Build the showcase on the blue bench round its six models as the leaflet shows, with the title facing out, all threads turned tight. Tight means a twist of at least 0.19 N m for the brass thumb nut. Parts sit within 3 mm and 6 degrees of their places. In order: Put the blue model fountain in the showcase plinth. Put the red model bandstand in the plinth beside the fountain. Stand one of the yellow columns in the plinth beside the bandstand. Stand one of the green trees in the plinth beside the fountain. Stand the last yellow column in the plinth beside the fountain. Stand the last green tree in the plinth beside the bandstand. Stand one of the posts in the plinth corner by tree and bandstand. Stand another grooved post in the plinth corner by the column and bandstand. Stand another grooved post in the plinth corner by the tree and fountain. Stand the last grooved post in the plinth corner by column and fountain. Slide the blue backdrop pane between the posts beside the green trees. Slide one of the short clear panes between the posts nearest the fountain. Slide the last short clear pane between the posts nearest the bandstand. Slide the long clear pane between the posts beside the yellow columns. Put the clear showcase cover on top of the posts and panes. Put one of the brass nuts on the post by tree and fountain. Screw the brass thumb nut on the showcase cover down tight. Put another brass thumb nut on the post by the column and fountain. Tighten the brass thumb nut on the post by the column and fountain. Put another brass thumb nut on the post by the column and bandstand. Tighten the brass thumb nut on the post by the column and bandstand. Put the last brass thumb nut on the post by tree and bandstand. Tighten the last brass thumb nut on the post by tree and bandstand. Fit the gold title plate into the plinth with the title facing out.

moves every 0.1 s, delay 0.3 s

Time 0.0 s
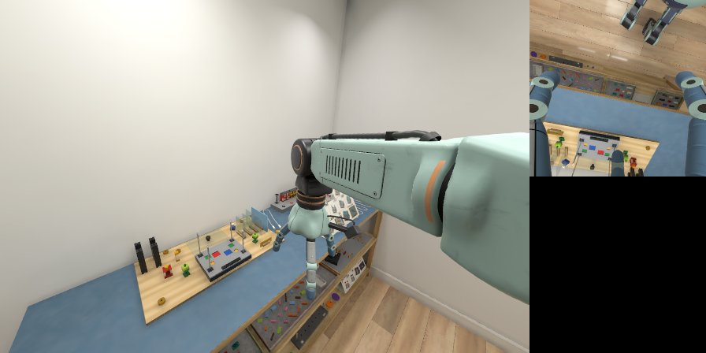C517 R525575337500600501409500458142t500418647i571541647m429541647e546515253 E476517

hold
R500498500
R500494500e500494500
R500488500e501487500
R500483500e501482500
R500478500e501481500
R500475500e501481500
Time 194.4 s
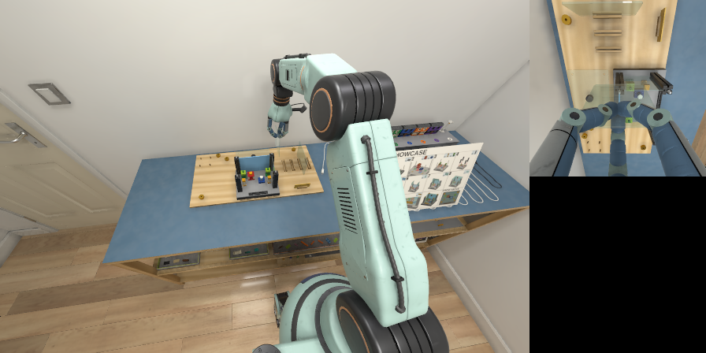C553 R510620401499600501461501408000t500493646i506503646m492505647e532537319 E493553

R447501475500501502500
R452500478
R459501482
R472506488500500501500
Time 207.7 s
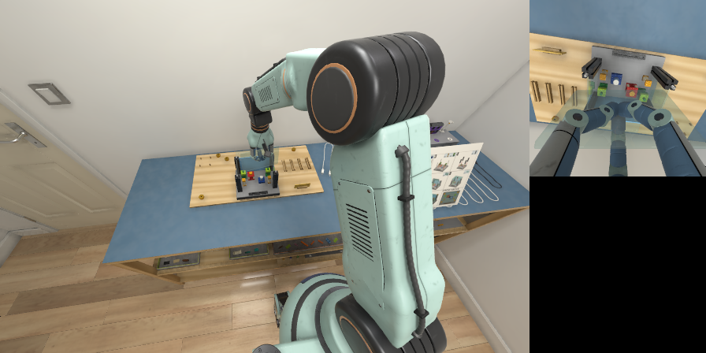C553 R495626373500600505405499532000t500495646i506504646m491506646e528523302 E493553

R500500500499500501500
R500500500
hold
hold
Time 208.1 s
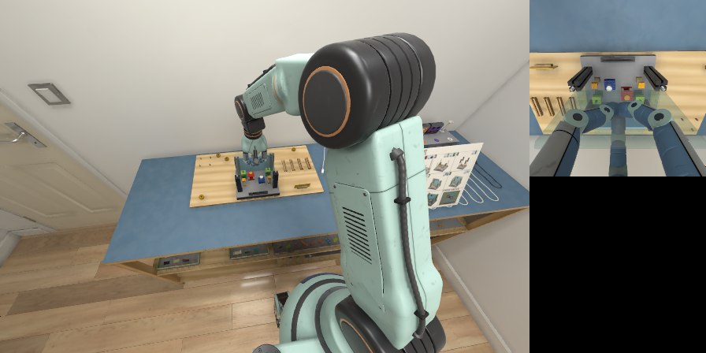C553 R492629371500600505408498539000t500495646i506504646m491506646e527523302 E493553

R501502500
R503504500501500500500
R503504500
R502504500
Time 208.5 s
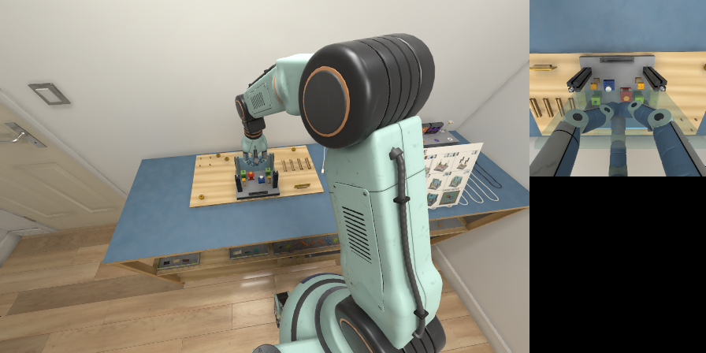C553 R492629371499600504408498539000t500495646i506504646m491506646e527523302 E493553

R500505500
R500505500
R500505500
R500504500
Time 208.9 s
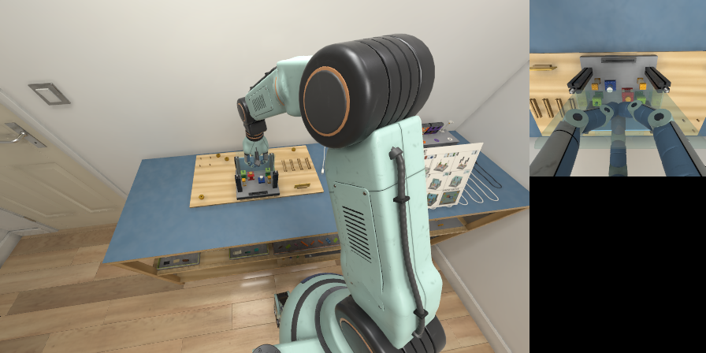C553 R493631371499600505408497539000t500495646i506504646m491506646e527523302 E493553

R500504500
R500504500
R500505500
R500505500
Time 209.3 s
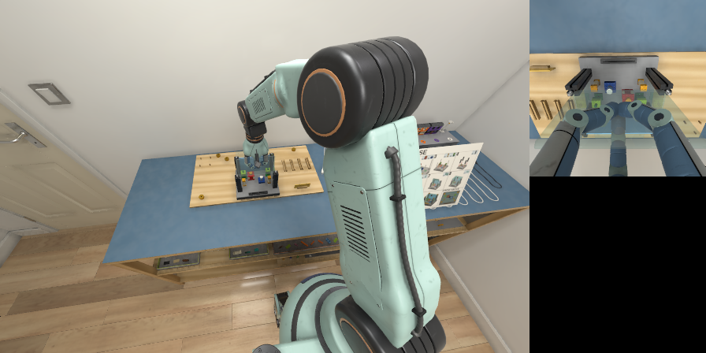C553 R493633371499600505408497539000t500495646i506504646m491506646e527524303 E493553

R500503500
R500501500
hold
hold
